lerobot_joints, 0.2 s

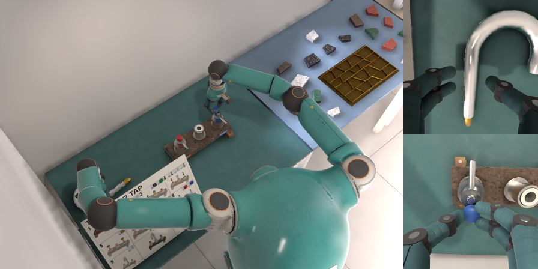R joints 108 12 -75 46 -87 91 118, 551 76 169, 0 -1 -100, -46 89 -1, 12, tips 0 -16 145, 12 14 146, -12 12 146. L joints 98 108 -120 92 -71 55 23, 333 603 62, 1 0 -100, 87 49 0, 38, tips 0 28 145, 12 -27 147, -12 -27 147. Torso joints 465. Base. Camera -382 400 1545, 51 -14 -85, -26 -97 1
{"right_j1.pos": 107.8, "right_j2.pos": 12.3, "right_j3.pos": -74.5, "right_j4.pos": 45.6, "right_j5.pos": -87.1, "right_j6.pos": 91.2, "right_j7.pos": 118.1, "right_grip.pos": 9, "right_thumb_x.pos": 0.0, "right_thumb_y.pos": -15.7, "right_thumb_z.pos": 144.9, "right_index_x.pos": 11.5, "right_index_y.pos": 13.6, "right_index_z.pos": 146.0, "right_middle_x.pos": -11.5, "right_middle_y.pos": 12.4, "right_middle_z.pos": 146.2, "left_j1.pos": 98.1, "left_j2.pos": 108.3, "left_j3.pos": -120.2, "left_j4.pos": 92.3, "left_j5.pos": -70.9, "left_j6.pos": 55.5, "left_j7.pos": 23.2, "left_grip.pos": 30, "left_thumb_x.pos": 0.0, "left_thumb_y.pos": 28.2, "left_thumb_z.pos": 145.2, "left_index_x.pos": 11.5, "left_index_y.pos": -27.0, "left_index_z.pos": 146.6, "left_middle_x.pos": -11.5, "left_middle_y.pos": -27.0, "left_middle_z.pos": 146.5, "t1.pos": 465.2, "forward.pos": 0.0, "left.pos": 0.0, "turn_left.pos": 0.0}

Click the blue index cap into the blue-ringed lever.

{"right_j1.pos": 106.8, "right_j2.pos": 15.3, "right_j3.pos": -74.6, "right_j4.pos": 52.3, "right_j5.pos": -87.2, "right_j6.pos": 90.9, "right_j7.pos": 121.8, "right_grip.pos": 0, "right_thumb_x.pos": 0.0, "right_thumb_y.pos": -1.6, "right_thumb_z.pos": 139.0, "right_index_x.pos": 11.5, "right_index_y.pos": 3.4, "right_index_z.pos": 141.9, "right_middle_x.pos": -11.5, "right_middle_y.pos": 2.2, "right_middle_z.pos": 142.1, "left_j1.pos": 98.0, "left_j2.pos": 108.3, "left_j3.pos": -120.2, "left_j4.pos": 92.2, "left_j5.pos": -70.8, "left_j6.pos": 55.4, "left_j7.pos": 23.1, "left_grip.pos": 30, "left_thumb_x.pos": 0.0, "left_thumb_y.pos": 28.0, "left_thumb_z.pos": 145.2, "left_index_x.pos": 11.5, "left_index_y.pos": -26.6, "left_index_z.pos": 146.6, "left_middle_x.pos": -11.5, "left_middle_y.pos": -26.6, "left_middle_z.pos": 146.4, "t1.pos": 465.2, "forward.pos": -0.1, "left.pos": 0.1, "turn_left.pos": 0.0}
